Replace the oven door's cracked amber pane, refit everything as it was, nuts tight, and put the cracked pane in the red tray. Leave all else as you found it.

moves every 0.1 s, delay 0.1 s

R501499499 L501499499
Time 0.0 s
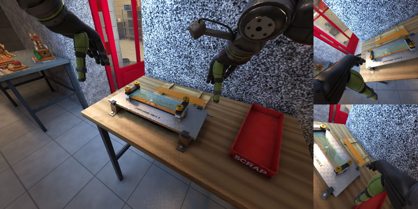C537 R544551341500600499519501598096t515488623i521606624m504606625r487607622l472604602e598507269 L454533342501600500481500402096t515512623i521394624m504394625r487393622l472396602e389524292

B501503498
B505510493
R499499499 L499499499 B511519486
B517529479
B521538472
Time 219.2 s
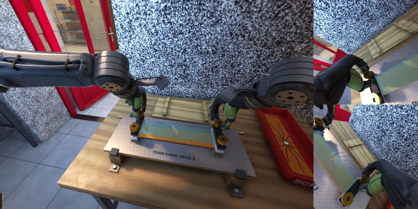C537 R550575329500600500467501594029t515525624i524569626m506569625r490541563l478539558e617522256 L483573342500600500503500400029t515475624i524431625m506432625r490459560l478460555e409520308

R499500499500457500500r500500502l501500501e514545513 L500499499500456500500l500500502
R500500500500456500500e507545521 L500499499500456500500r500499504e541485507
R500500500500452500500r500499501e498542527 L499500499499453500500r500500502l501501502e545481502
R499500499500447500500r500499501 L499499499500448500500r500500501l501500502e549476495
R499500498501445500500 L499499499500446501500e549480493
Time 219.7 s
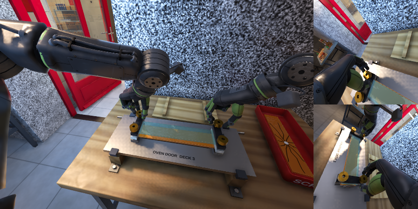C537 R550575329500600499411500547029t515525624i524569626m506569625r490541565l479539559e620540265 L483574342500600500572500430029t515475624i524432625m506432625r490460566l478461558e427511309

R498499498501445500500 L498499499500446501500e542491497
R497499499501461500500 L499498499501462500500l500500501
R497499500500484500500 L499499500500484500500
R499499498500497499500
hold
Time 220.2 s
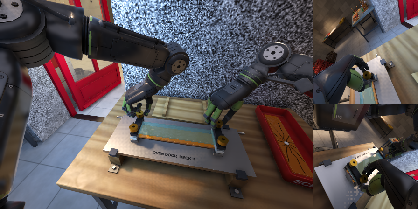C537 R550575328499600499404499472029t515525624i524569626m506569625r490540566l479539559e610545278 L483573342500600500600500499029t515475624i524432625m506432625r490460566l479461560e445506307

R499499499
R499499500
hold
R499499501 L499500500
hold
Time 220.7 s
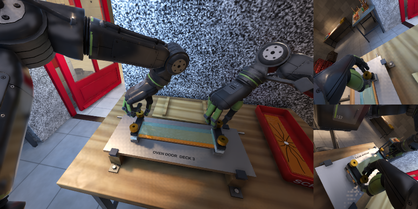C537 R550575328500600500404500472029t515525624i524569626m506569625r490540566l479539559e610545279 L483573342500600500600500499029t515475624i524432625m506432625r490460566l479461560e445506308

hold
R498499498501501500500t500502500i500496500m500498500 L499499498501502499500t500498500i500501500m500501500
R498499497501507500500t500505500i500494500m500495500 L499499497501508499500t500495500i500504500m500504500
R499499498500526500500i500494500 L499498497500526499500
R500498499500544500500t500505500i499494500m500495500 L499498498500544499500t500495500i500504500m500504500e475493492
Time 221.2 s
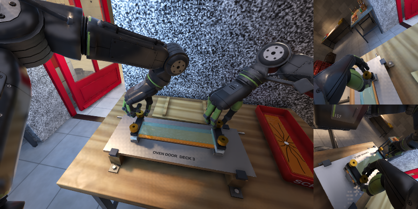C537 R550575328500600500403500476025t515527624i524566626m506567625r490540566l479539559e611545278 L483574341500600500600500493026t515474624i524433625m506433625r490460566l479461560e443506307

R500498499500552500500t501501500i499497499m500499500 L499499498500552500500t500501500i500504500m500504500
R499498499500553500500t502511497i498492497m500496498r500500498l500500499e516485469 L498499498500553500500i500502500m501499500
R499498499500549500500t504521492i498487495m499490495r500500497l500500497 L499499499500550499500t501490498i499504499m500503499l500500499
R499498499500546501500t505528489i498485495m499487494e504481483 L500499500500546499500t502479494i498509497m500507497r500500497l500500497e458509493
R499498500500545501500r500500497 L500500499500544500500t503471489i497514495m499512495l501500497
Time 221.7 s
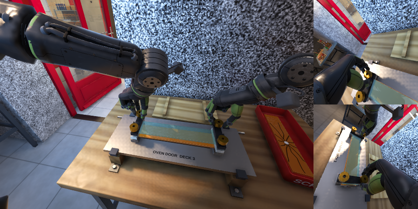C537 R550575328501600500421501562019t513529624i524564625m506563625r490540565l479539558e621539263 L483573342500600500556500417022t515472624i524434626m506436625r490460566l479461560e425505304

R498497499500545500500t505528490i497485495r500500497l501501498 L500499499500545499500i498515495r500500497
R498497499500546500500t505527490l501501498 L500499499500546499500t503480493i499513496m500509496r500500497l501499497e456524492
R498497500500547500500t506527490r500500497l501501498 L500499499500547499500t504480493i499514496m500510496
R498498500500548500500l500500498e473472522 L501499498500547500500t504481493i498513496m500509496r500500497
R498498500500547499500r500501497l500500498 L501499498499546499500t504478493i498514496m500510496r500500497l500500498
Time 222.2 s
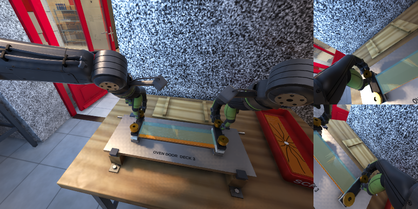C537 R550575328500600499496501600018t512530624i524563625m506562624r490540561l479540555e617528263 L483573342500600500473500404018t514469624i524435625m506437625r490460561l479460555e401516300

R498497499500546499500e463473526 L501499498499545499500t505475491i497515495m500512495l500500498
R498498499500545500500t508528489r500501498l500501498e460473524 L502499497500545499500t505474490i498516495r500499498l500500498e488533508
R498498499500546500500 L502499497500546500500r500499498l500499498e496542517
R498498500499546499500e458482522 L501499497499546500500t506473490e506542522
R498498500499548499500r499501499l500501499e454478516 L501499497498548500500r500499499
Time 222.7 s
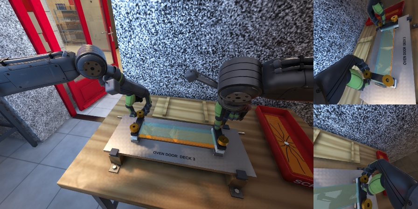C537 R550575328499600500574501567018t512530624i524563626m506563624r491541557l479541552e599515276 L483574342499600501409500457018t513469624i524436625m506438625r490460558l479460552e392535302

R498498499499551500500e450475511 L501499496498551500500
R498498499500554500500e452481510 L500499496498554500500
R498498500500554500500t507527490i498484494r500502499 L500499496498555500500t507473490i497515495r499499499l500499499
R499497500500539500500e479503512 L500499496499540500500
R499497500500517500500 L500499496499518501500
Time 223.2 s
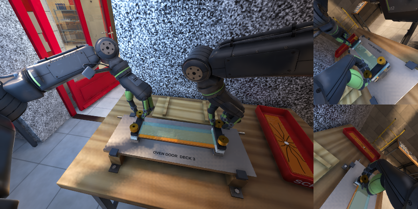C537 R550575328500600500598500478018t513530624i524564626m506563625r490542556l478542551e576506282 L483573342500600501413500549018t513469624i525435625m506437625r490459557l478459551e406544315

Lr500498500
hold
Rt507525491i497485495m500489496 Lt506475490i498514495m499511495r500499500
R498498500499498501500t503511497i499493498m500495498 L499499496498499501500t503489497i499506498m500505498
R498498500499496501500t500499500i500501500m500501500 L499499496498496501500t500501500i500499500m500499500r500501500
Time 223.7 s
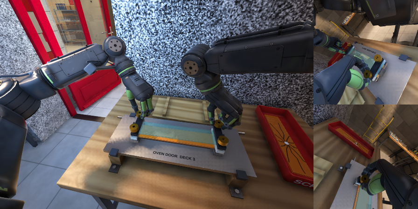C537 R550575328500600500594500465018t513530624i524564626m506563625r490543556l478542551e574507284 L483574342500600501421499562018t514470624i524435625m506438625r490457556l478458550e409544316

R499498500500480500500t500497500i500502500m500502500 L499499496499481501500t500503500i500497500m501497500
R499498500500459500500t500496500i500504500m500504500 L499499496499460501500t501504500i500495500m500496500
R499498499500448500500t500496500e525494482 L499499496499448501500t501503500m500496500
R499498499500447500500 L500499497499446500500i500499500
R500499499500449500500m500500499 L501499498500449500500e478484478
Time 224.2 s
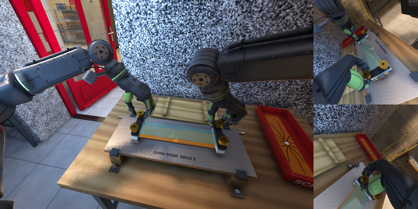C537 R550575329500600499594500535028t513525624i525568626m506568625r490543556l478542551e585505277 L483573342499600500400499496029t514474624i524430625m506431625r490458556l478458550e396542308

R502499499500452500500 L501499499500452500500i500501500
R502499499501454500500e539511478 L502499499500453500500
R501499499501455500500 L501500498500454500500t500501500m500501500r500501502l500501501
R501499499500455500500t501500500m500499500r500498504l500499503 L501499498500454500500t501501500l501503503e511477500
R502500499500454499500m500500501r500499503 L501499499500453500500r500503503l501502505
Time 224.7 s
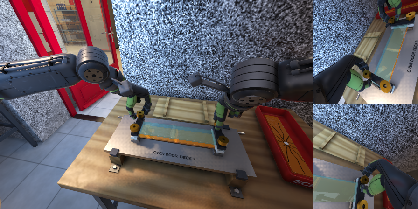C537 R550575329500600499540500592029t513525624i525568626m506568624r490543556l478542551e602510267 L483574341500600499434499425029t514475624i524431625m506431625r490458557l478459551e393535303

R502499499501453500500t502500501i499500500r500498507l501498506e533527478 L501498500500452500500r500502503
R501499499500454500500m501501501r500500504l500499503 L500498500500453500500r500500502
R501499499500456500500t501500500r500500504l500500503 L500499499500455500500m500499500r500500502l500500502e538476512
R500499499500457500500r500500502l500500502 L500500499500456501500r500500502e541474509
R500499499501456500500r500500502e512537507 L500499499500456501500l500500502
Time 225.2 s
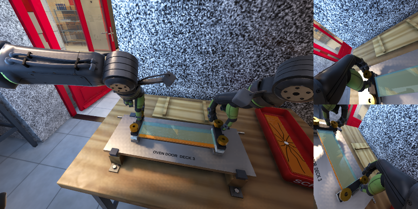C537 R550575328501600499457501590029t515525625i524569626m506569626r490542563l478540557e617524258 L483574342501600500514500401029t515475624i524431625m506432625r490460561l478460556e407521308

R500500499501455500500e508546518 L499499499500455500500r500500502e543483508
R501501500500452500500r500499501l500500501e499543525 L500499500500452500500r500500502l500500502e545479502
R500500499500448500500r500499501 L499499499500448501500r500500502e550473495
R499500498501445500500r500499501 L499499499500446501500r500500502e550476492
R498499499501444500500 L499498499500445500500r500500502l501500501e542489497
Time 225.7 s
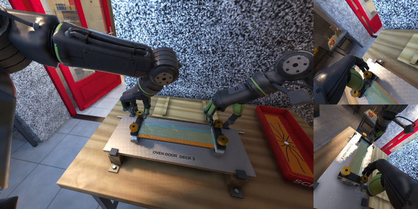C537 R550575328500600500402500521029t515525624i524568626m507569626r490541565l478540559e618543267 L483574341500600500587500451029t515475624i524431625m506431625r490460564l478460559e431509309

R497500499501457500500r500500501l501499501 L499499499500457500500
R497499500501479500500 L498500499500480500500
R498499499500495499500
hold
hold
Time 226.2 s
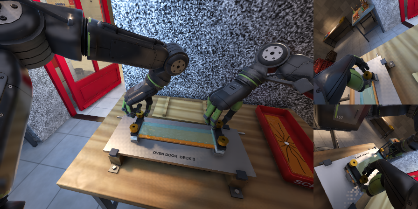C537 R550575328500600500404500471029t515525624i524568626m507569626r490540566l479539560e610545279 L483574341500600500600500499029t515475624i524431625m506431625r490460566l479460559e443506308

hold
R500499501500502499500t500504500i500493499m500494499 L499500501500502500500t500495500i500505500m500505500
R500498501500508499500m500494499 L499500502500508500500
R500498500500526500500t500504500i500494500m500495500 L499499500500526500500t500495500i500505500m500505500
R501498499501545500500t501500500i500499500m500501500 L499499499500545500500t500501500i500505500m500505500e476493492
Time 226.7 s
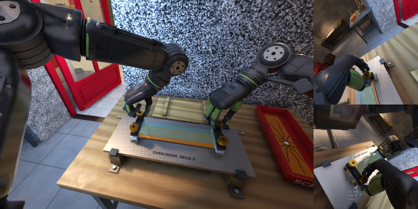C537 R550575328501600500402501482023t515527624i524565626m507564625r490540566l479539560e611545278 L483574342500600500599500488023t515473625i524435625m506435625r490460566l479460559e443507308

R501498499501553500500t501510497i499494498m499496498r500500499l500500499 L499499498500552500500t501489497i499504498m500504498r500499499l500500499
R500498499500553500500t502520494i498488496m499490496r500500497l500500497e517485468 L499499498500553499500t500478493i498508497m500508496r500500497l500500497
R499498500500551500500t503527490i497485494m499486494l501500497 L499499500500551499500t502470489i498512495m500510495
R499498501500548501500t503525491r500500497 L499498500500547500500i498514495r500500497e457509492
R499498501500546501500t503526490i497485495m500488495r500500497l501501497 L500498500500546500500t502473490i498515495m499511495r500500497l501499498
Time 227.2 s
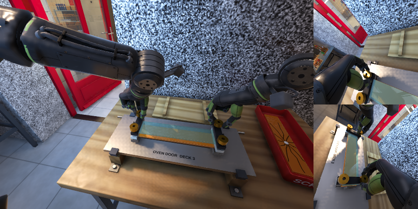C537 R550575329501600499428501569018t515530624i525564625m506563624r490540563l479539557e621539263 L483574342500600500548500412019t515471624i524436625m506438624r490460563l479460557e424506305

R499497500500546500500m500489496 L500498500500546499500l501499498
R499498500500547500500r500500497e487475508 L500499499500546499500t501481494i498511497m499508497r500500497l501499498e456523491
R499498501501547500500r500500497l500500498 L500499499500547499500m500507497r500500497l500500498
R499498500500548500500 L500498499500547499500l500500498
R499498500500547500500t505527490i497487496r500501497l500500498e469474525 L500499499500546500500r500499498l500500498
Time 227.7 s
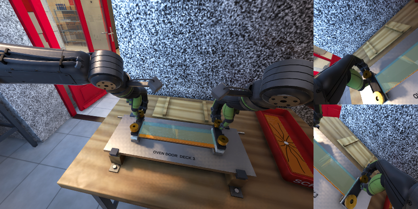C537 R550575329500600499516501599018t513529624i525562625m506562625r491540559l479540553e613526267 L483574342500600500455500411019t514470624i524436625m506437625r491460559l479460553e398521300

R499498501500544499500 L500499499500544500500
R499498500500543499500e463475523 L500498499500543500500t502479493i498512496m500508497r499499499l500499498e489528505
R499498500500545500500t508527490r499501499l500501499 L501498499500544500500t502482494i499511496r499499499e496535513
R499498500499546500500e460481520 L500499499500546500500e505540520
R499499500499549500500e453473514 L500499499500550500500r500499499e514536524
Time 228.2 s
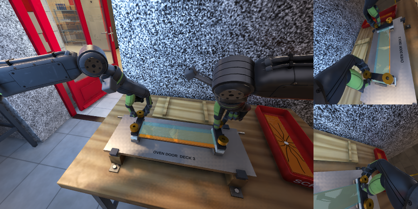C537 R550575329499600500579501561018t512529624i524562625m506563625r490541557l479541552e599516277 L483574342499600500406499465019t514471624i524436625m506438625r490459557l478459551e393534303

R499499500499553500500t508528489r500501499l500501499e447470509 L500498499500553500500
R499498500500556500500e453483511 L500498498500555499500t502480494i498511497r500498499
R499498500500555500500 L500498498500554499500t502482495
R499498500500537500500 L500498498500537500500t502479493i498513496m500509496
R499498500500515501500t509526490i497486495m500487494r500501500 L500498498500515500500t503476491i497514495m500511495
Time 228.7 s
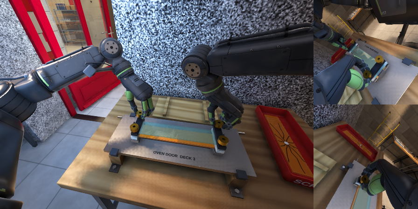C537 R550575328500600500595500469018t512530623i524562626m506564625r490542556l478542551e576507283 L483574342501600499418501557019t514470624i524436625m506437625r490457556l478458551e407546315

R499498499500503501500 Lt502482494i498511496m500508496
Lt503479493i498512496m500509496
Rt507523492i497488496m500489496 Lt503480494i498511497m500508497
R499498500500498501500t503510497i499495498m500495498 L499498499500498501500t501492498i499504499m500504499
R499498500500495501500t499499500i500501500m500501500 L499498499501495501500t500501500i500499500m500499500
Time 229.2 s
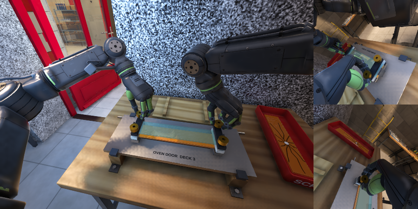C537 R550575328500600500593500464018t513530624i524563626m506563625r490543556l478542551e575508284 L483574342501600499422501563019t514471624i524437625m506437625r490457556l478458551e409546317

R499498500500478500500t500497500i500502500m500503500e505495494 L499499499501478501500t500503500i500497500m500497500
R500499500500458500500t500495500i500504500m500504500 L499499499501457501500t500504500i500496500m500497500
R499499499499448500500m500503500 L499499498501447501500e465491475
R500499498499447500500t500498500e531498480 L500499499501446500500m500500499
R501499499500449500500i500502500r500499500 L501499499501448499500e477483477
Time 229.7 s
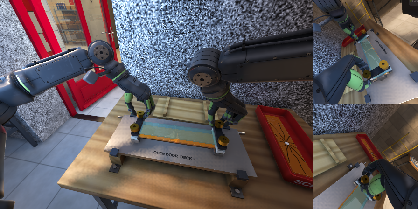C537 R550575329499600499593501536028t513525624i524568626m505568625r490543556l478542551e586505277 L483574342499600500400499495028t513475624i524432626m507432625r490457556l478458551e396543308

R501499499501452500500t501500500r500498503l500498504 L502498499501451499500
R501499499501454500500m501500500r500499503l500499503 L502498499501453500500
R501499499500455500500t502500501i499500500r500498506l501498506 L501499499500454500500e503479495
R502499499500455499500r500499504l501499503e538521477 L501499499500454500500
R502499499501453499500l500500502 L501499499501452500500t501500500m500499500r500501502l500502502
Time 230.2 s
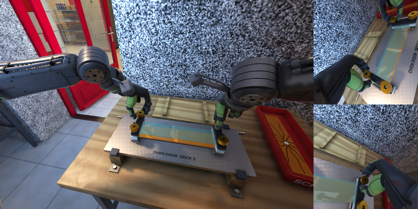C537 R550575329500600499539501592029t514525624i524569626m506568625r490541561l479540555e603511268 L483574342499600499435499424028t513475624i524432626m507433625r490457556l478458551e393534303

R501499499500451500500r500500502l500500502 L501499499501451500500r500502506l500502505
R502499499500452500500r500500502e526528483 L501498499500452500500t502500500m500499501r500502504l500501504
R502500499500456500500 L500498499500455500500r500503504l500501503e539475512
R500500499500457500500r500500502l500500501e514529499 L500499499500456500500r500502504l500500502e541474509
R499499500500456500500l500500501e511539510 L499500499500456501500
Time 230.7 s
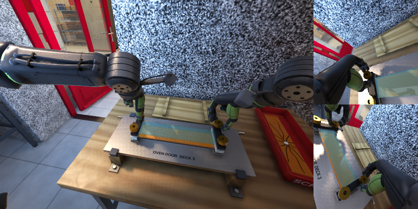C537 R550575329501600499454501589029t515525625i523569626m506568625r490540564l478539558e618525258 L483574342501600500517500402029t515475624i524432626m507432625r490460561l478461555e408522308

R500499500500455500500r500500502e505544518 L499500499500455501500l501500502e544482507
R500500499500451500500l501500501e497539525 L500500499499451500500r500500502e548474498
R499501498500447500500 L500499499500447500500r500499501l501500502e550473493
R498500498501445500500 L499498499501445501500r500499501l500500502e548480494
R498499499501445500500 L498499499500446501500r500499501e543487494
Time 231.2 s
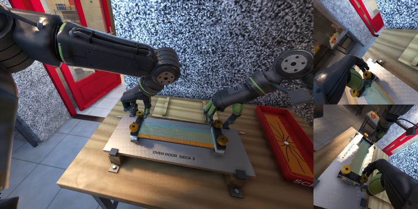C537 R550575329501600500401501517029t515525625i523569626m506568625r490540566l479539559e618544269 L483574342500600500589500455029t515475624i524432626m507432625r490460565l479461558e433508309

R498499500500461500500 L498499500500462500500
R498499500500484500500 L499498499500484500500
L499499498
hold
hold
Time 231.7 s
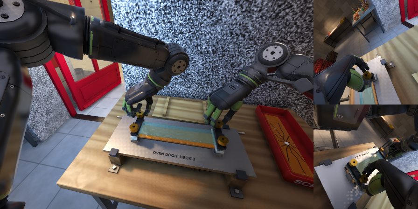C537 R550575328500600500404500472029t515525625i523569626m506568625r490540566l479539559e610546279 L483574342499600500600501499029t515475624i524432626m507432626r490460566l478461559e445506307

hold
R499500499500502500500t500506500i500494500m500495500 L499500499500503499500t500496500i500506500m500506500
R498500499500507500500 L499499499500508499500e496496497
R499499499500525499500t500506500i500494500m500495500 L498499498500526499500t500496500i500506500m500506500
R500498499500544499500t500502499i500498499m500500499 L499499498500545499500t500497499i499502499m500502499
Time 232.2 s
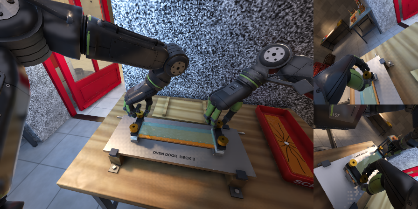C537 R550576328500600500402500482022t515527625i524565626m506565625r490540566l479539559e611546278 L483574342500600500599500488023t515473624i524436626m507436626r490460566l478461559e444505307

R500498499500553500500t502512497i499493498m500495498r500500499l500500499 L499499498500553499500t501487496i499505498m499505497r500500498l501500498e466496491
R499498499500553501500t503522493i498488496m499490496r500500497l500500497e517484468 L500499499500552499500t501477492i498510496m499510495r500500497
R499498499501550501500t504529489i498484495m499486495 L500498499500550500500t502473490i498514495m499512494l501500497
R498498500500548500500r500500497 L499498499500547499500t501477492m500511495r500500497
R498498500500546501500t505529489i497484495r500500497l501501498e498480493 L499498499500546499500t500484496i498510497m500509497r500500497l500500498e454515493
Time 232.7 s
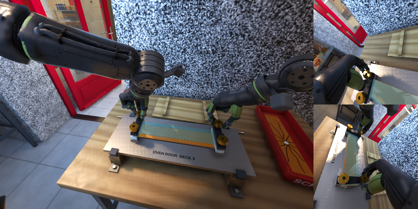C537 R550576329501600500428501569019t514530624i525564626m506563625r490540563l479539557e621540263 L483574342500600499547499412019t516470623i524436625m505437625r490460563l479461557e425504303

R498497499500546501500l501501498 L500498499500546499500t500484495r500500497l500500498
R498497499500546500500t506530488r500500497l500501498 L500498499500546499500t500481494i498512496m500510496r500500497l500500498
R497498500500547500500 L500499498500547499500t501478492i498513495m500512494r500500497l500499498e460527492
R497498500500548500500r499500497l500500498 L500499498500547500500i498514495l500499498
R498498500500547500500e468474527 L500499498500546500500t502483495i499511497m500510496r500499498l500499498
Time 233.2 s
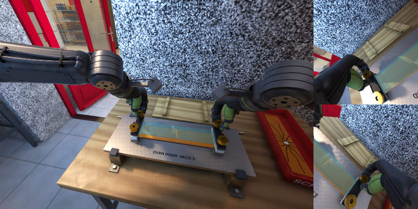C537 R550576328500600499516501599018t513529624i523563626m506562625r490540559l479541554e614527267 L483574342499600500454499411019t514470624i523436625m505436625r490460559l479460553e398519299

R497498500499545500500r500501498l500501498e465473525 L500498499499544499500t503480493i499512496m500511495l500499498
R497498500499544500500e462475524 L500498499499543499500t503476491i498513495m500513494r500499498e488535509
R498498501500545500500 L500498498500544499500r499499499l500499499e495544517
R497498501499546499500t508529489r500501499l500501499e458477520 L500498499500545500500r499499499e504543521
R498498500499548500500e451470513 L500498499500548500500t503481494i498510497m501510496r499499499
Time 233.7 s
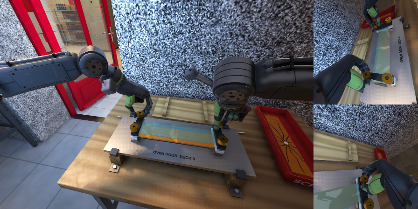C537 R550576328499600500579501561018t512529624i523563626m506562625r490541557l478542552e599517277 L483574342499600500406499466018t514470624i524437625m505437625r490459557l478459551e393534303

R498498500500551500500e449471509 L500498499500552500500t503484495i498509498m501509497r500498499
R498498501500554500500t509530489r499501499e450480509 L500498499500554500500t503482494i498510497m500510496
R498498501499555500500e458492512 L500498498499554500500t503480493i498512496m500511495
R498498501500539500500 L500498498500539499500t502484495i499510497m500510496
R499498501500516500500 L500498498500517500500t502482494i498511496m500511495
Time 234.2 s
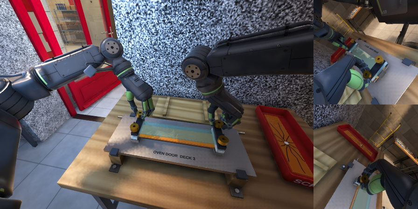C537 R550575328500600500596500471019t514530624i523564626m506563625r490542556l478542551e575505282 L483574342500600500418500557019t515470624i524437625m506436625r490457556l478458551e406544315

R499498500500504501500 Lt502480493
Lt502481494i498510497m500510496
Rt507526490m500488495
R500498501500498500500t503512497i499493498m500495498 L499498499500498500500t501491498i500504499m500505499
R500498501500496500500t500499500i500501500m500501500 L499498499500495500500t500501500i500499500m500499500
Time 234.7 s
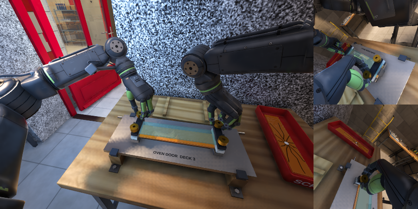C537 R550576328500600500593500464019t514530624i523564626m506563625r490542556l478542551e573506283 L483574342500600500422500563019t514471624i524437625m506436625r490457556l478458551e410544317

R500498501500481501500t500497500i500503500m500503500 L499498498501480501500t500503500i500497500m500498500
R500498501500460501500t500496500i500504500m500504500e516493487 L500499499501459501500t501504500i499497500m500497500
R499498499500448500500t501495500i500505500m500505500r500498502l500499501 L500499499501448500500
R499499498500446499500t501497500i500502500r500498506l501498505 L500499498501446500500t500501500m500499500
R500499498500449499500m501502500r500500505l500498503 L501499499501448500500e478485478
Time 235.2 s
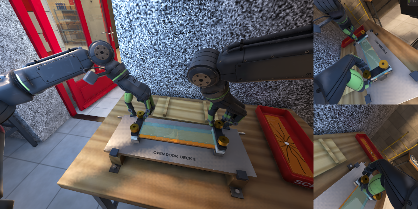C537 R550575329499600500597501525030t514525625i523570626m506569626r490541557l478542552e580504278 L483574342499600500400499506027t514475624i523433625m506433626r490457556l478458551e399543310

R502499499500453500500m501499500r500500503l501498505e537506479 L501499500500452500500m500500499
R502499500500454500500t500501500i500499499r500500502l500500503 L501499499500454500500
R501499500500454500500r500500502 L501499499500454500500e502480494
R501499499500455500500r500500502l500500502e540522477 L501499499500454500500
R502499498501454500500r500500502 L501498498501453500500
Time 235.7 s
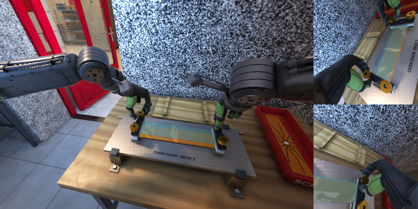C537 R550575329500600499540501592029t515525625i523569625m507569626r490541563l478540558e601509267 L483574342499600499433499426027t514475624i523433625m506432625r490457556l478458551e393533303

R501499498501453500500r500500502 L500498499501452500500
R502500499500454500500r500500502l501500501e527528484 L500499500500453500500e534474512
R501499500500456500500 L500499500500455500500
R500499500500457500500r500499501l501499501 L500499499500457500500e541475509
R500499500501457500500e512537507 L500499499500457500500i500499500r500501502l500501501
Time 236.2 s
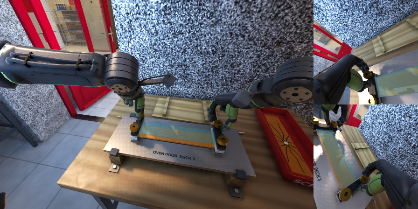C537 R550576329500600499450501586029t515525625i523569625m507569626r490541565l479539559e618526258 L483574342501600499522499402027t514475624i523433625m506432625r490457556l478458551e412518308

R500499499501456500500e508545517 L500499499500456501500e542482507
R500501499500454500500e501542524 L500500499499454501500t501500500l500500503e544481503
R500500499500451500500 L499499499500451500500r500503504l500501503e545480499
R499500499501448499500 L499499499501448500500m501499500r500502506e544482496
R498499498501446499500 L498499499500446500500r500501505l501502504e544485495
